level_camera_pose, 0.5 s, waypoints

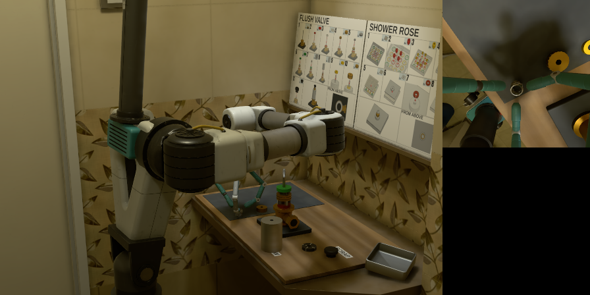R 39 710 1745, 0 100 0, 79 0 -62, 36, tips 0 -24 167, 21 12 167, -21 12 168. Camera 727, -1 27 96, 100 2 0
R510678686500600500579500438036t500500500i500500500m500500500

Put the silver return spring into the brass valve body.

R510682686500600500579500438036
